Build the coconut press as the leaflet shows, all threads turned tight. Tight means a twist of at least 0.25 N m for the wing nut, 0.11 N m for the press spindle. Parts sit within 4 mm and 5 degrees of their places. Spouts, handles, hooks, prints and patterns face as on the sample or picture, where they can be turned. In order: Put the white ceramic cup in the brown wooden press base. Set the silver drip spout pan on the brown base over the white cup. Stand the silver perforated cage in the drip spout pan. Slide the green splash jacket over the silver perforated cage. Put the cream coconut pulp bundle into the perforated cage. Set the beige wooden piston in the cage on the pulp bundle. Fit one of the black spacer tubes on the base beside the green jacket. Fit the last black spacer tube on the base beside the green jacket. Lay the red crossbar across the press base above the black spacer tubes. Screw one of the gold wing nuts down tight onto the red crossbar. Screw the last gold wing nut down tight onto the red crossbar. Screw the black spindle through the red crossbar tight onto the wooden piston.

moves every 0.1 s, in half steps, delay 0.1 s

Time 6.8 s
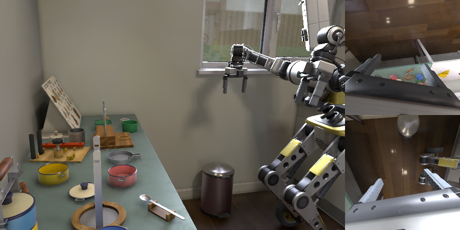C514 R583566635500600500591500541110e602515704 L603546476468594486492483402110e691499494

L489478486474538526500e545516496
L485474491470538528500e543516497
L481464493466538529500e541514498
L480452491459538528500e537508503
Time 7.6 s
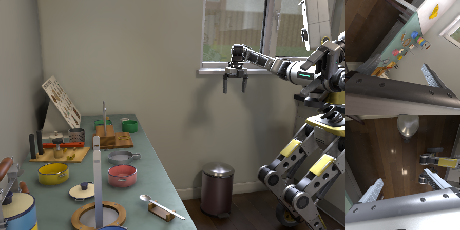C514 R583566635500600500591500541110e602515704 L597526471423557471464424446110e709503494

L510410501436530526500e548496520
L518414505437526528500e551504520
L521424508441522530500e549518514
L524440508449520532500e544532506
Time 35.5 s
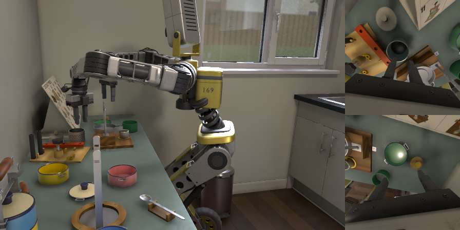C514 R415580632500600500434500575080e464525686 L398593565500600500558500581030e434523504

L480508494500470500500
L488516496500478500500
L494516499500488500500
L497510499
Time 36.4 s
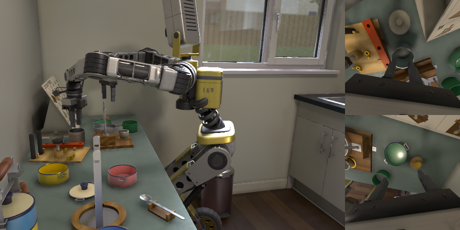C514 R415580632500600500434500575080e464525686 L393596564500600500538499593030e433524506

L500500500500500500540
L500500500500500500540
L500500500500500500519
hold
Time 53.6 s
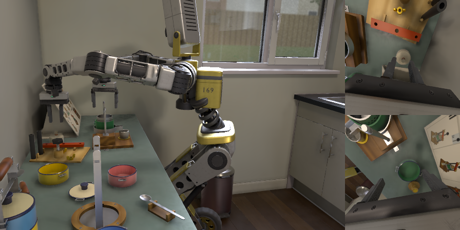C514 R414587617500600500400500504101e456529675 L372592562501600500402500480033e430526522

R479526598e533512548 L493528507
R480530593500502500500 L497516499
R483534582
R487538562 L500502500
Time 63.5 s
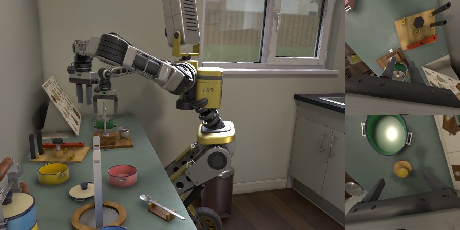C514 R408602648500600500400500505101e466537689 L409566540500600500411500545036e452510482

L462520410
L466526420500498500500e517518478
L471534435
L477538453498498501500
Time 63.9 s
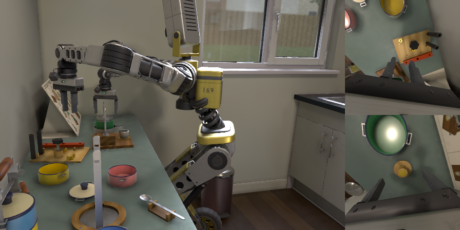C514 R408602648500600500400500505101e466537689 L401570520501600501410500544036e456516474

L488538474
L496534490
L499522498
L500510500
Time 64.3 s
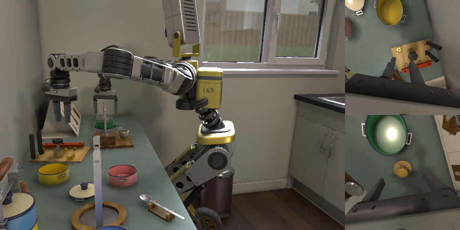C514 R408602648500600500400500505101e466537689 L398578514500600500410500544036e457519473

L500502500
hold
hold
R500510500500502500460
R500520500500502500460
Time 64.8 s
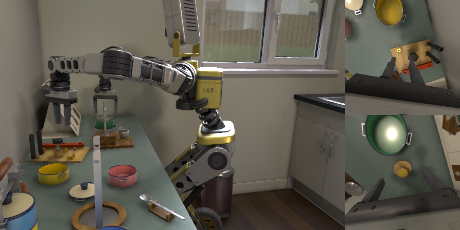C514 R408602648500600500400500505101e466537689 L398580514500600500410500544036e457520472

R500532500500500500460
R500538500500500500487
R500532500
R500520500
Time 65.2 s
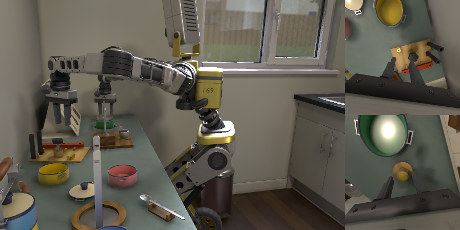C514 R408608648500600500400500506050e466540689 L398580514500600500410500544036e457520472

R500512500
hold
R498502501
hold
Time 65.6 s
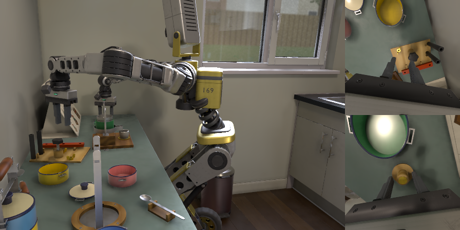C514 R408611648500600500400500506050e465541688 L398580514500600500410500544036e457520472

R500500500
hold
R500500500500500500476
hold
hold
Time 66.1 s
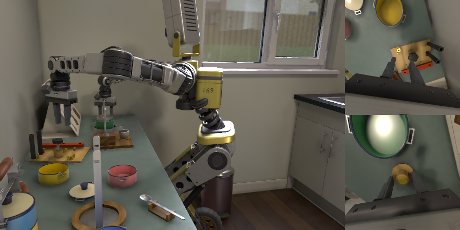C514 R408612648500600500400500506033e465541688 L398580514500600500410500544036e457520472

hold
R500496500
R500484500501500502494
R500466500
R500440500500500500500e502466503 Le498500501
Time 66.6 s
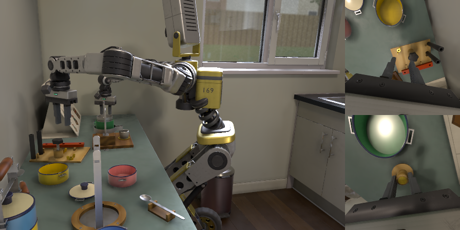C514 R408609648500600500400499506030e465541689 L398580514500600500410500544036e457520472

R501418497
R501414494
R503424489
R505430478500498500500
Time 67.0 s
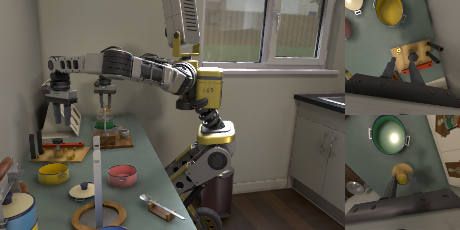C514 R408595647499600500400499506030e466533689 L398580514500600500410500544036e457520472

R508434464
R511440450
R512446440
R515450429
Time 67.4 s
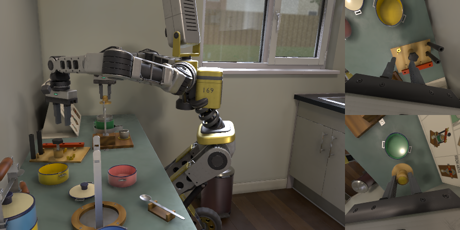C514 R410579638499600500400499505030e465527687 L398580514500600500410500544036e457520472

R517454418499498498500
R520458407
R521462402e474466443
R521462399500498500500e473466434
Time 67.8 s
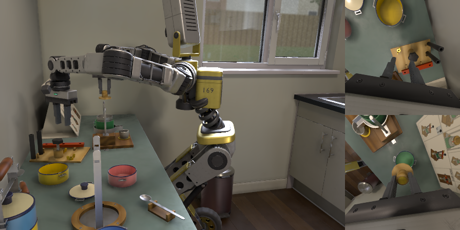C514 R413569620500600500400500505030e459521678 L398580514500600500410500544036e457520472

R523462398
R521466399
R520468405
R519476414
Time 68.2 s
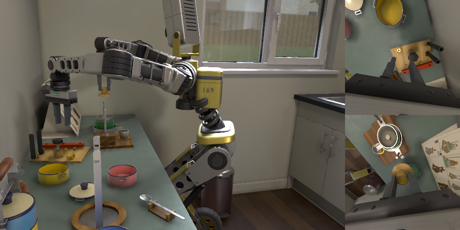C514 R418562600500600500400500504030e453515662 L398580514500600500410500544036e457520472

R518488423500498500500
R512500433
R511512443
R510528451498500501500
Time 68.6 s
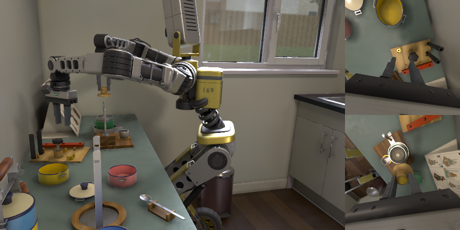C514 R421559581500600501400500503030e450512648 L398580514500600500410500544036e457520472

R509542459
R507556470
R506564480500498500500
R503556489
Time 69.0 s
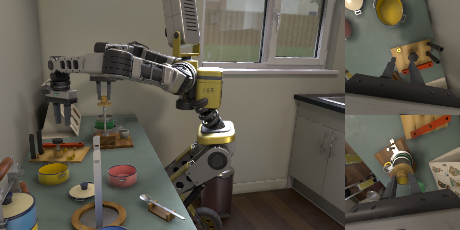C514 R423569573500600500400500503030e448516641 L398580514500600500410500544036e457520472

R500542496
R500526500
R500512500
hold
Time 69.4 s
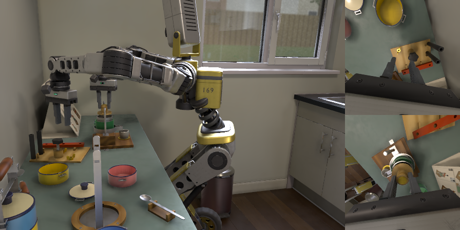C514 R423577572500600500400500502030e447521640 L398580514500600500410500544036e457520472

hold
hold
R500508500
R501516502
R501522502
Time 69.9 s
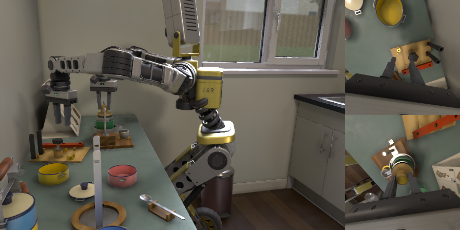C514 R423579572500600500400500502030e447521640 L398580514500600500410500544036e457520472

R500524500
R499528498
R500528500
R500520500
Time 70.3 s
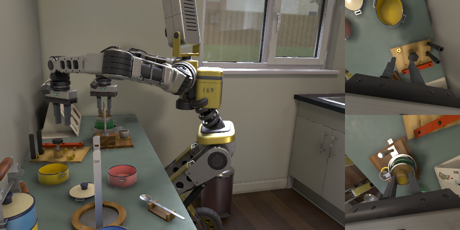C514 R423585572500600500400500502030e446524640 L398580514500600500410500544036e457520472

R500510500
hold
hold
R500502500499500498510
R500502500499500498506
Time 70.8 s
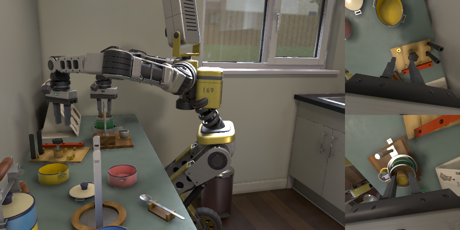C514 R423586572500600500400500502030e446525640 L398580514500600500410500544036e457520472

hold
hold
R500492500 L494500502498500501500
R500478500 L481500507495500503500
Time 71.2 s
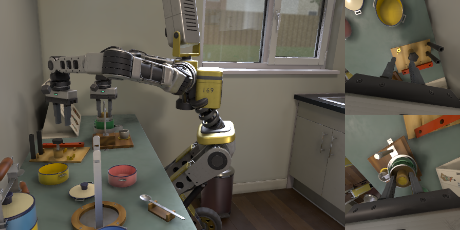C514 R423587572500600500400500502036e446526641 L398580514500600500410500544036e457520472

R499460503 L460502516487500506500
R499446510 L438502525478500509500
R497438525 L423502532472500513500
R497434544 L416502536472500515500
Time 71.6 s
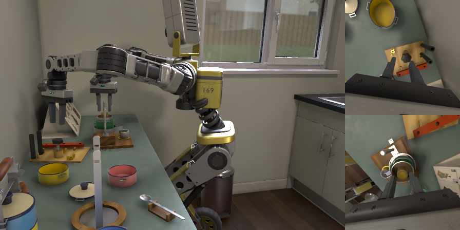C514 R423579573500600500400500502036e447522641 L389580517496599490410500544036e450518480

R496432564 L418506535474500514500
R494434580 L427510530475500513500e452500589
R493438590e527468573 L445518521480500510500
R493442594 L469524510487500506500
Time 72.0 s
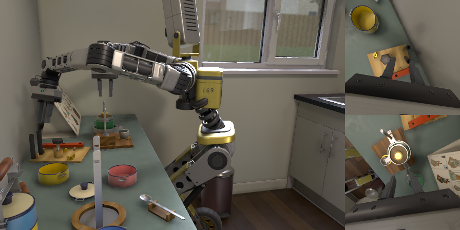C514 R422564586500600499400500502036e450515653 L372581524486595471410500544036e438517499

R494444596 L489522502493500504500
R494446596 L497512499
R493444597 L500504500
R493444597e541476554 L500502500
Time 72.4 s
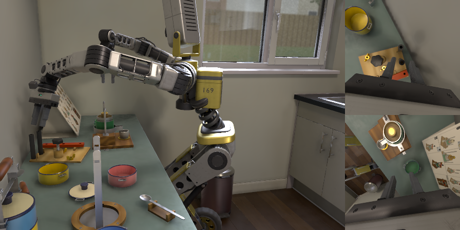C514 R421551607500600499400500502036e457511668 L368585526483592465410500544036e435518505

R493446597e551464551
R493446597e552462541
R493448597e550464535
R493452597e547470530
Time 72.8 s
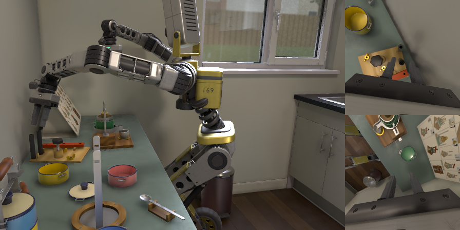C514 R420541626500600499400500502036e468504679 L368586526483592465410500544036e435519505

R494462589e541474524
R494478577e532486520
R496496554
R498516530
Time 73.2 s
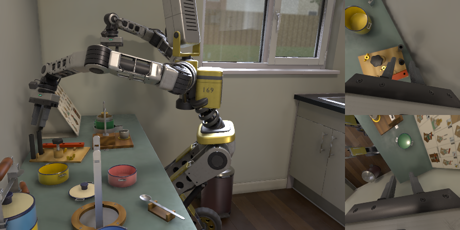C514 R419531648500600499400500502036e476499685 L368586526483592465410500544036e435518505

R499522513
R499516503501500502500
R500508500
hold
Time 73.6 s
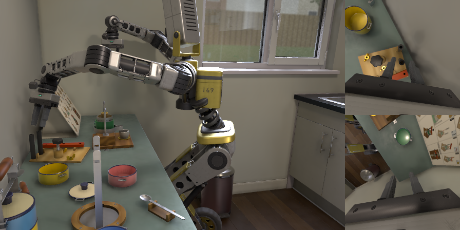C514 R418534652500600500400500502036e478501687 L368586526483592465410500544036e435518505

hold
hold
L500512500
L500524500
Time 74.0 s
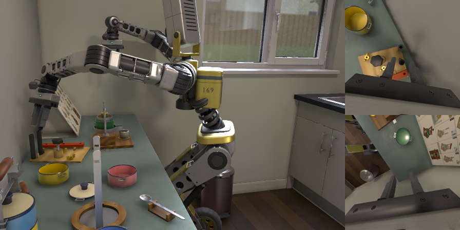C514 R418535652500600500400500502036e478501688 L368586526483592465410500544036e435518505

L500540500
L500548500
L500542500
L500528500
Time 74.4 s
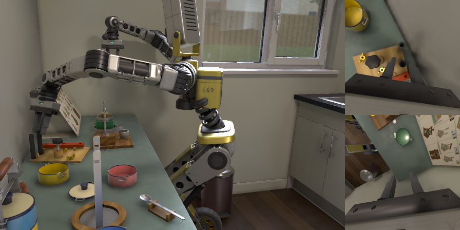C514 R418535652500600500400500502036e478501687 L368595526483592465410500544036e434522505

L500516500
L500508500
hold
hold
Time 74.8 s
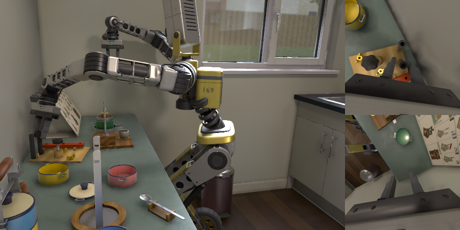C514 R418535652500600500400500502036e478501687 L368598526483592465410500544036e433524506

L500500500500500500476
hold
hold
hold
L500498500
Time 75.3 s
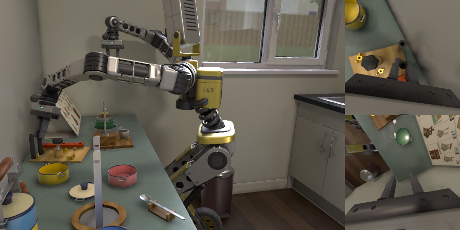C514 R418535652500600500400500502036e478501687 L368598526483592465410500544017e433524506

L500486500500502500493
L500470500500502500504
L501450502
L505438504
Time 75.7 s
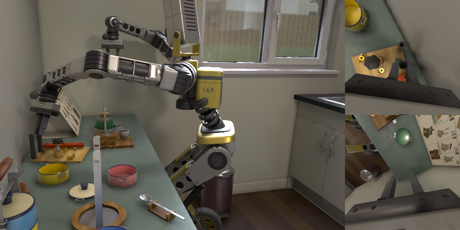C514 R418535652500600500400500502036e478501687 L368595526483592465410500544017e434523505

L521434511500504500500
L541438519500508500500
L560440528500510500500
L572440535501510497500
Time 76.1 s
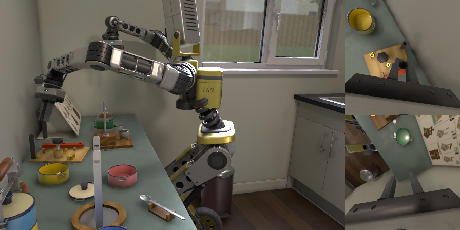C514 R418535652500600500400500502036e478501687 L375579529481592466412499548017e437515502

L579442540501510497500
L581444541499510498500e529456486
L582446540500510500500
L583448542502510499500
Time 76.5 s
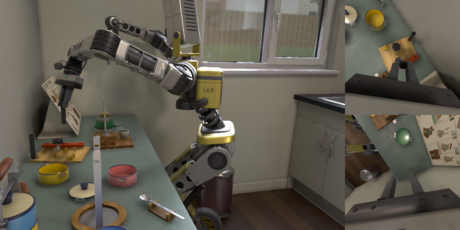C514 R418535652500600500400500502036e478501687 L392567537478592467417500555017e443506497

L583448542501510497500
L583448542499512498500
L584452544499512498500
L583456542500510500500
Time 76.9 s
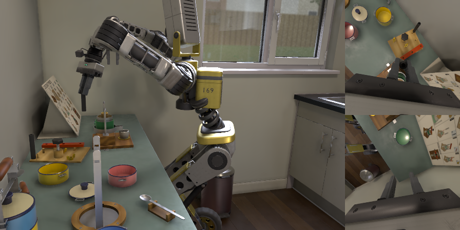C514 R418535652500600500400500502036e478501687 L410555546475592469422500562017e448499496

L574466539500508500500e517466515
L562480532499508498500e513472518
L543500523501506497500
L522514512
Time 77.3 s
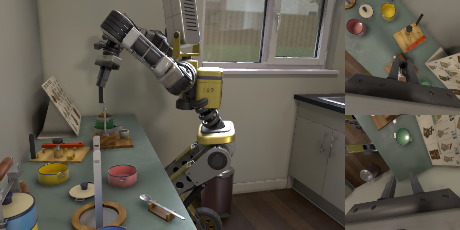C514 R418535652500600500400500502036e478501687 L425549553473592471426500567017e452492499

L509514506
L502508503
hold
hold
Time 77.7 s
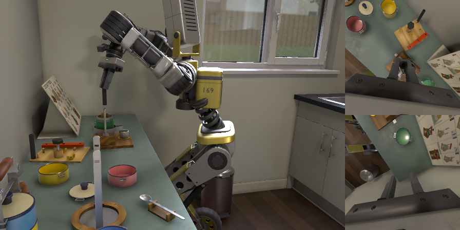C514 R418535652500600500400500502036e478501687 L427552555474592471426500568017e452492500

hold
L499500498493500507500
L498498497487500513500
L496496498485502514500
L495496496486502511500
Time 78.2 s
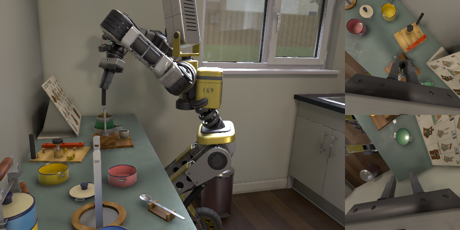C514 R418535652500600500400500502036e478501687 L427552554471590468426500568017e452490502

L498498497490500506500
L500500500
hold
hold
